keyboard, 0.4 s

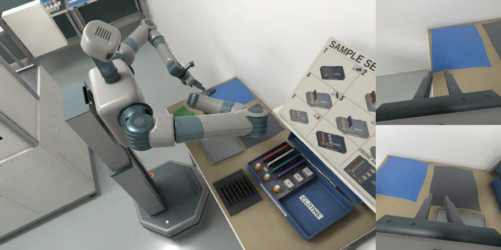R 45 981 852, 59 77 26, 41 0 -91, 38. L -91 1007 1132, 50 84 22, 41 -1 -91, 38. Base. Camera 1078, -14 77 63, 98 18 0

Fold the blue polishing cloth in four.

R> a27 f25 w66 i3 l5 L> d16 f24 w9 i4 l8
